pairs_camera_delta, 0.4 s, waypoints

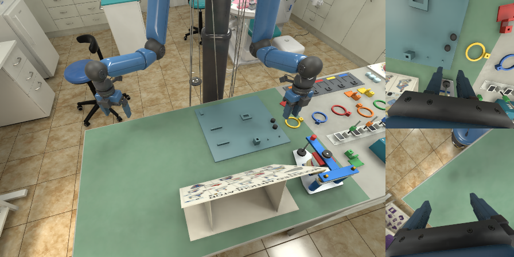R -341 -70 861, 4 62 79, 99 9 -13, 94. L 428 -62 827, 7 69 72, 95 -26 17, 35. Base. Camera 761, -4 -62 -79

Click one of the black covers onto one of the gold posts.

R: position x=+0 y=+1 z=+0 | L: position x=-23 y=-3 z=+103 rotation rx=+5.3 ry=-1.2 rz=+0.7 | base forward=+0 left=+0 turn_left=+0.0
